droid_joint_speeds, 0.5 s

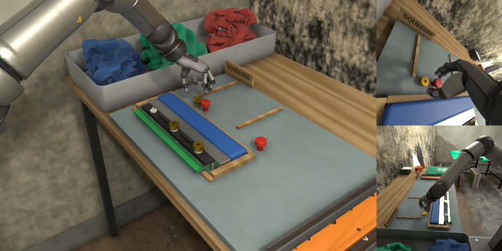R joints 120 -11 26 73 -71 -50 105, 602 3 72, 0 0 -100, 82 -57 0, 35, tips 12 15 105, 20 63 105, 5 63 105, -8 34 55. Torso joints 747. Base. Camera 85 -756 582, 44 69 -57, 83 -55 -3

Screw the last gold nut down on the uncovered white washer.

[-0.04, -0.02, -0.03, -0.02, -0.02, 0.05, 0.00, 0.56, 0.000, 0.000, 0.000, 0.000, 0.000, 0.000, 0.000, 0.000, 0.000, 0.000, 0.000, 0.000, 0.000, 0.000, 0.000, 0.000]
